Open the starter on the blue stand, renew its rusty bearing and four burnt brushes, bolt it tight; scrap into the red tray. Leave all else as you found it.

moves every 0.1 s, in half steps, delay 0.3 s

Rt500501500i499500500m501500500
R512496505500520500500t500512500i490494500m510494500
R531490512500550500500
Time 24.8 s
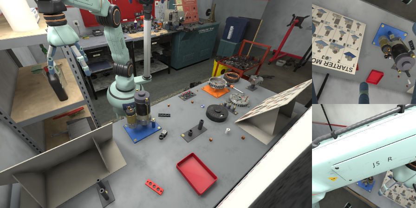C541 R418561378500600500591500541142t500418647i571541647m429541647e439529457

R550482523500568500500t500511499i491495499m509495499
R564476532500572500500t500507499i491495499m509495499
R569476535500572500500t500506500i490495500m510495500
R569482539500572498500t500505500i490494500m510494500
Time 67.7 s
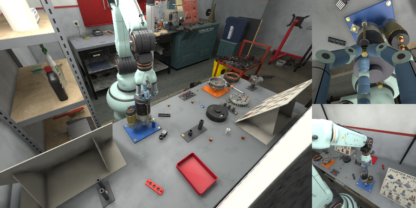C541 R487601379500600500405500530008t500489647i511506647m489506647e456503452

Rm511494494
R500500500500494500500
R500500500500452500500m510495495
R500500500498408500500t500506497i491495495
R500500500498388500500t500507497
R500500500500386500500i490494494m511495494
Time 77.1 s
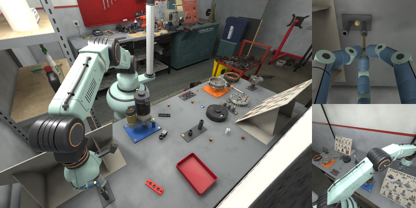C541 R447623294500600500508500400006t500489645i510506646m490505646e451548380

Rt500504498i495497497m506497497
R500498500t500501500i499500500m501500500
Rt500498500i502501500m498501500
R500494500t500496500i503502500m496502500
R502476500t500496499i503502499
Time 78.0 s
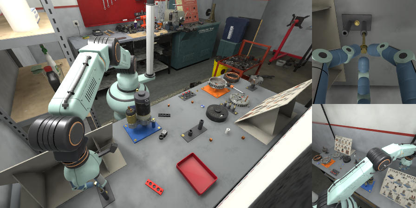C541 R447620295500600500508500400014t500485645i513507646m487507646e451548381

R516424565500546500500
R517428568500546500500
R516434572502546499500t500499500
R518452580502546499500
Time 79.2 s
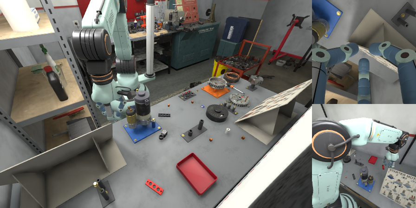C541 R459592342500600499422499438019t500482646i515509647m485509646e457510425

R525496598502546499500
R525498596502546499500
R525498598500546498500
R523498598500546500500
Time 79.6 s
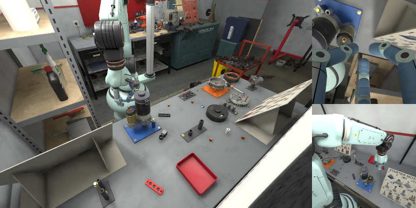C541 R464591364499600499405499468019t500482646i515509647m485509646e456504445

R523500598502546500500
R521506587502546499500
R519512570502546499500
R512520544502546499500
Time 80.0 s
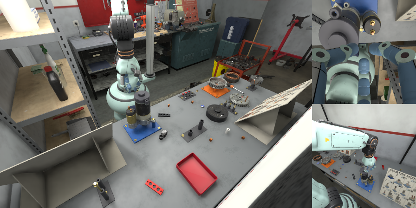C541 R470591386499600499400499503019t500482646i515509647m485509646e453503465

R506526518502542499500
R503518505502526500500
R500506500500510500500
hold
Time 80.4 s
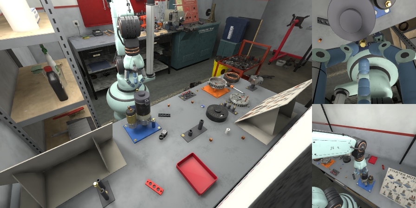C541 R473595399500600499407500537019t500482646i515509647m485509646e447504477

hold
R500516500
R500532500
R502530500
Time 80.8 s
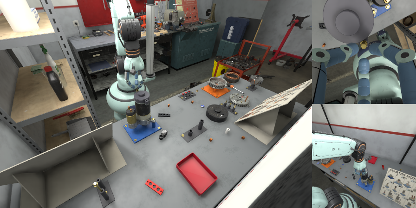C541 R473596399500600499410500544019t500482646i515509647m485509646e447504477

R502520500
hold
R498504500
R498504500502500500500t500499501
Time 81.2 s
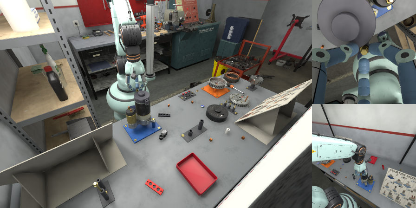C541 R474602399500600500410500544019t500482646i515509647m485509646e448504475

hold
Rt500503501i496498500m504498500
hold
Rt500504501i495497500m504498500
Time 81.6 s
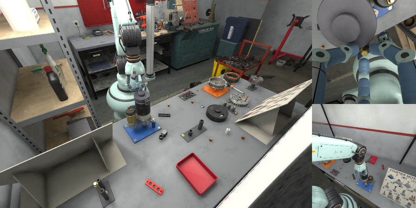C541 R474602399500600500410500544019t500483646i515509647m485509646e448504475

Rt500505500i495497500m504497500
Rt500505500i495497500m504497500
Rt500505500i500500499m501500500
Rt500504500i500500499m500500499
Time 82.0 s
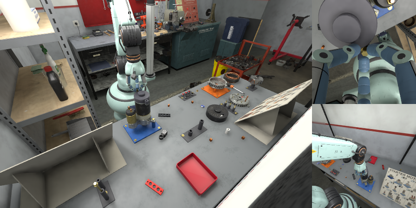C541 R474602399501600500410501544011t500486647i511507647m488507647e448504475

Rt500502499i494497497m506497497
Rt500506497i487493494m512493494
Rt500509494i482490490m517490490
R500506502500492500500t500510494
R500506500500454500500t500507496i488494493m512494493
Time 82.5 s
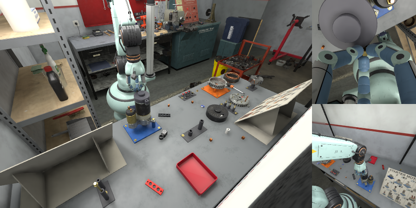C541 R474602399500600500410500544007t500490646i510506647m489506647e448504474

R500504500500414502500t500505498i490496496m509496496
R500504500501394502500m510497496
R500504500502390500500
R500504500500388500500t500504498i493495496m509498496
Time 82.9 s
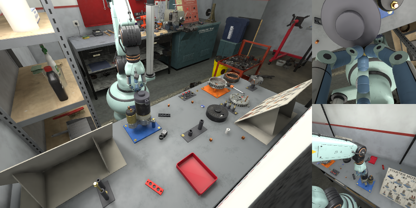C541 R473602399500600500402500522004t500490646i509505646m490504646e448504475

R500504502500388500500
R500506502500390500500
R500506500502390500500i494495496m509499496
R500504500502390500500i495494497
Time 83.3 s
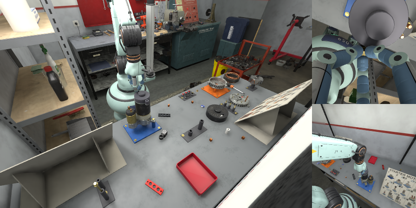C541 R474602399500600499417500444005t500490646i507506647m489504647e448504474

R500504500500388500500t500505497
R498504500500388500500m510500496
R498504500500390500500
R500504500502390500500
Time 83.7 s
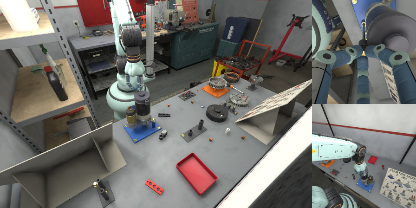C541 R474602399500600500485500401005t500489646i508505646m489504647e448504474

R500504500500388500500
R500504498500390500500
R500504500500390500500
R500504498500388500500m508498497
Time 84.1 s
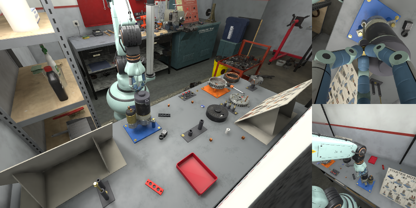C541 R474602399500600500562500422005t500489646i509505647m490505646e448504475

R500504498500388500500
R500504500500390502500
R500504500500388502500
R500504498500388500500
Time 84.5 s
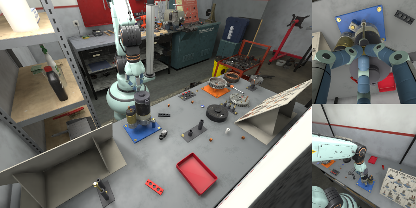C541 R473602399500600500600500493005t500489646i510504647m491505646e448504475

R500504498500390500500
R500504498500392500500
R500504498500398500500
R500504498500436500500i491495495m508498496
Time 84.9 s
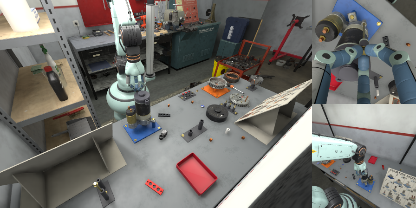C541 R473602399500600500572500569005t500489646i510504647m491505646e448504474

R500504500500474500500t500506497i490494494m509497495
Rt500507497i489494494m510496495
hold
Rt500506498i492495496m508497496
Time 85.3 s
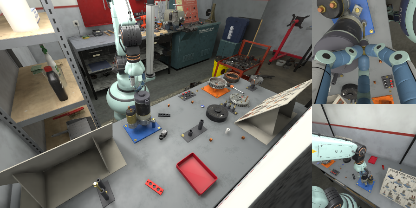C541 R473602399500600500522500597005t500490646i510505647m491505647e448504474

Rt500502499i497498499m503499499
Rt500499500i501500500m499501500
Rt500496500i503501500m497502500
Rt500495500i504502500m496503500
Rm497502500
hold
Rt500496501
R500500498500508500500t500496501
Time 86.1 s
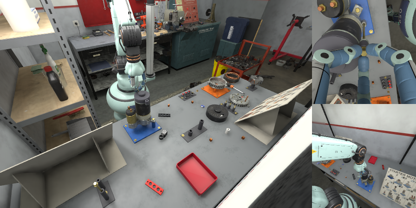C541 R473602399500600500521500598010t500487645i512506647m488506646e448504474

R500500498500548500500t500496501
R500498500500592500500t500497501
R500498500500612500500
R500498498500614500500t500501500
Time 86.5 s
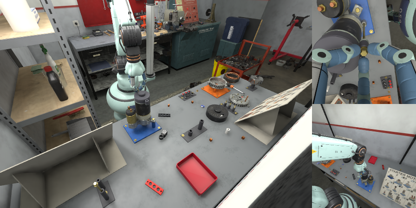C541 R473602399500600500523500597015t500485645i514507647m486508647e448504474

R500498498500614500500i502501500m498500500
R500498500500614500500t500501500i502502499m499501500
R500498502500616500500
R500500500500616500500m497501501
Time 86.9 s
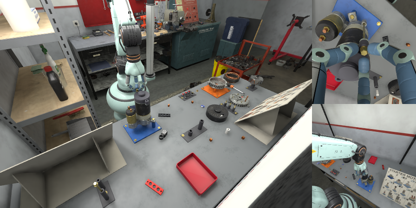C541 R474601399500600500585500553017t500482646i514507647m486508646e448504474

R500500498500616500500
R500500500500614500500m499500500
R500500502500614500500
R500500500500616500500i499500500
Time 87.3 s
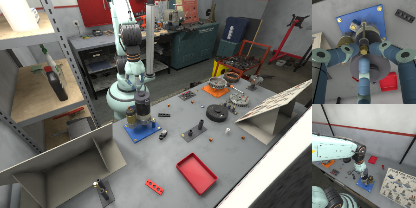C541 R473601399500600500595500470018t500483646i515508646m486509646e448504475

R500500500500616500500
R500500500500616500500
R500500500500616500500
R500500500500614500500
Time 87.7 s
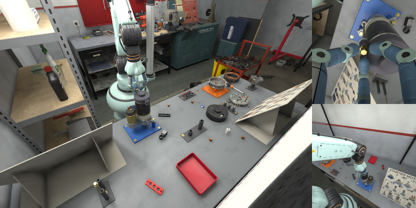C541 R474601399500600500538500408019t500483646i516509646m485509646e448504475

R500502500500616500500
R500502500498616500500i501501501
R500500500498616500500i501501501
R500500500500616500500
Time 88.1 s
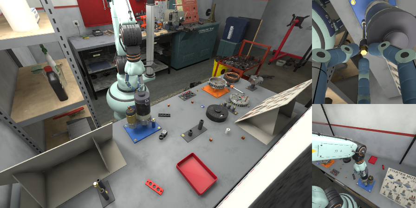C541 R474601399500600500454500411018t500483646i514508646m485509646e448504474

R500502500500616500500
R500504500500616500500
R500504500500614500500
R500504500500608500500
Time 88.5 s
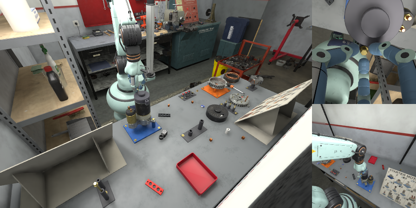C541 R474601399500600500402500478018t500483646i515509647m485509646e448504475

R500502500500566500500t500499501
R500502500500522500500
hold
Rt500498501
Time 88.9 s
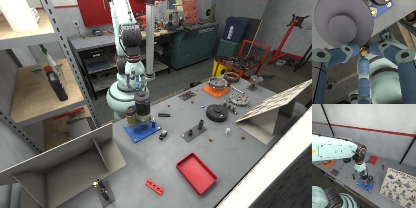C541 R474602399500600500420500560018t500484646i515509647m485509646e448504474

Rt500503501i496497500m504498500
Rt500504501
Ri495497500
Rt500505500i495497500m504498500
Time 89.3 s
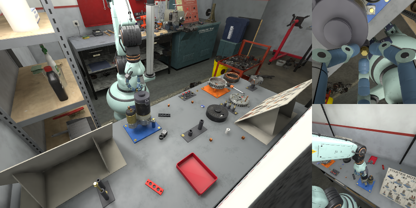C541 R474602399500600500426500567018t500484646i515509647m485509646e448504474

Rt500505500i499500500m504498500
Rt500505500m504498500
Rt500502499i495497498m502499499
Rt500505497i490494495m506496496
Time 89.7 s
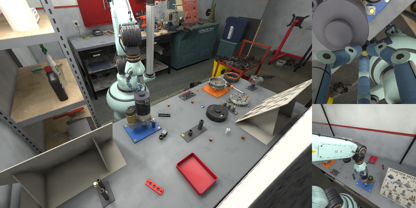C541 R474602399500600500426500567008t500489647i511506648m489506647e448504475

Rt500508495i486492492m510494493
Rm511494493
R500504500500492500500
R500502500500452500500
R500502500500408500500
R500504500500390500500
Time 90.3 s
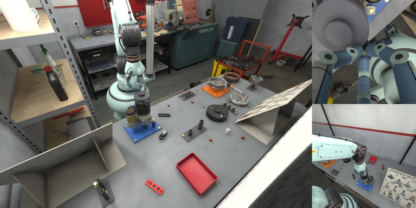C541 R474602399500600500426500567005t500490646i510505647m490505646e448504474

R500502500500386500500
R500502500500384500500
R498502500500382500500
R498502500500384500500i490493494m511496494
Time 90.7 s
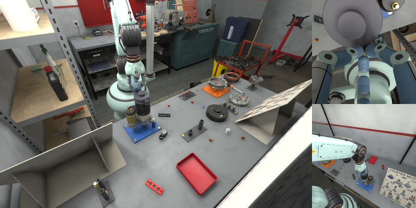C541 R474602399500600500402500518005t500491646i509506647m490505646e448504475

R500502500500384500500
R500502500500384500500
R500502498500384500500
R500502498500384500500
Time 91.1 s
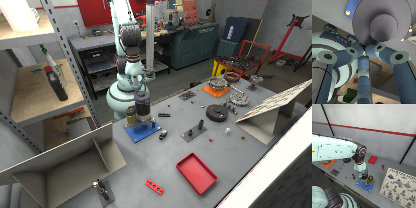C541 R474602399500600500422500437005t500490646i509505646m490504646e448504475

R500502498500384500500
R500502498500382500500
R500502498500382500500
R500502498500382500500
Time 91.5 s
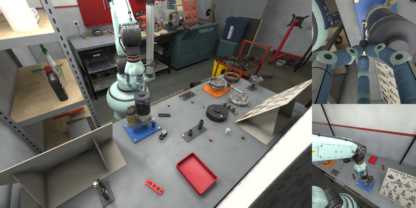C541 R474602399500600500496500400005t500490646i509505646m490505646e448504474

R500502498500384500500t500509495i490493494m511497495
R500502498500384500500
R500502498500384500500
R502502499500386500500
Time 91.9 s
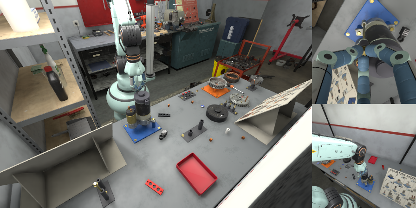C541 R473602399500600500574500432005t500490646i509505646m490505646e448504474

R502502499500384500500
R502502500500384500500
R502502500500382500500
R502502500500384500500
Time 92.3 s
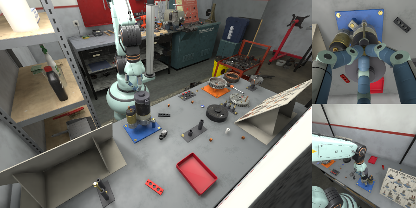C541 R473601399500600500599500511005t500490646i510505647m491505646e448504474

R500502500500384500500
R500502500500384500500
R502502500500392500500
R500502500500432500500
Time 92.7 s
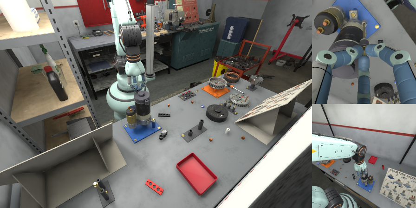C541 R473601399500600500556500583005t500490646i510505647m491505646e448504474

R500502500500474500500
hold
hold
Rt500506497i492495496m508497496
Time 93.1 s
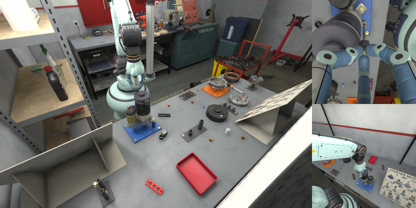C541 R473601399500600500489500599005t500490646i510505647m491505646e448504474

Rt500502499i497498499m503499499
Rt500499500i501500500m499501500
Rt500497500i503501500m497502500
Rt500495500i504502500m496503500
Rt500494500i505503499m495503500
R500502500i503503499m497502500
Rt500496501i501502500
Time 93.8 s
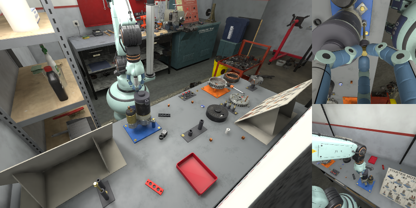C541 R473602399500600500487500599010t500488646i512506647m489507646e448504474

R500500500500508500500t500497501
R500500500500548500500t500497501
R500500500500592500500t500497501
R500498500500610500500
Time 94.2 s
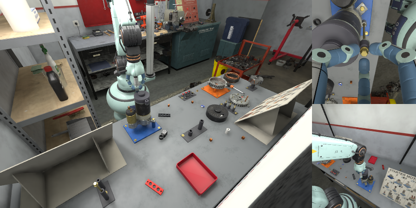C541 R473602399500600500487500599018t500484646i515509646m485509646e448504474

R500498500500614500500
R500498500500614500500t500501500
R500498500500616500500
R500498500500616500500
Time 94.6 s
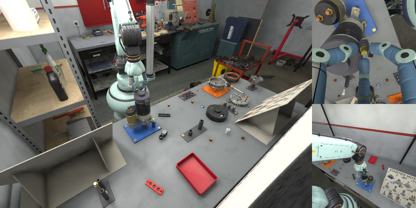C541 R473601399500600500551500586020t500481647i515509647m485509646e448504475

R500500500500616500500t500501500
R500500500500616500500m499500501
R500502498500614500500
R500502498500614500500
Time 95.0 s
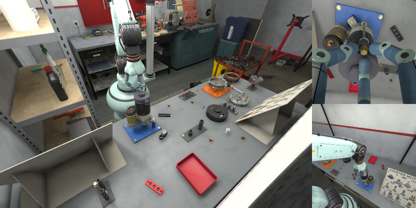C541 R473601399500600500599500515019t500482647i515509647m486509646e448504475

R500500500500616500500
R500500502500614500500
R500500500500616500500
R500500500500616500500
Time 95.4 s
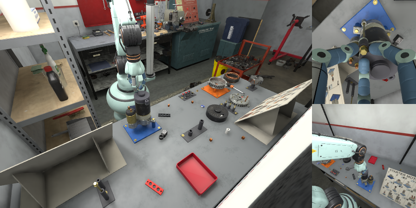C541 R474601399500600500575500434019t500482647i515509647m485509647e448504474

R500500500500614500500
R500500500500616500500
R500500500500616500500
R500500500498614500500
